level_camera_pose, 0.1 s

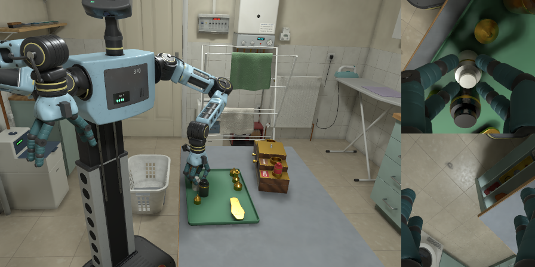R -314 315 593, 0 100 0, 61 0 80, 112, tips 19 -66 131, 19 66 131, -19 66 131, -19 -66 131. L 6 652 993, 0 100 0, 74 0 67, 17, tips 19 16 131, 19 -18 131, -19 -18 131, -19 18 131. Base. Camera 707, 1 41 91, 100 -4 0
R422579398500600500561500580112t500500500i500500500m500500500r500500500 L501663498500600500574500567017t500500500i500500500m500500500r500500500 B500500500

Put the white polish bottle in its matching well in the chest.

L501666498500600500574500567008t500494500i500505500m500505500r500495500
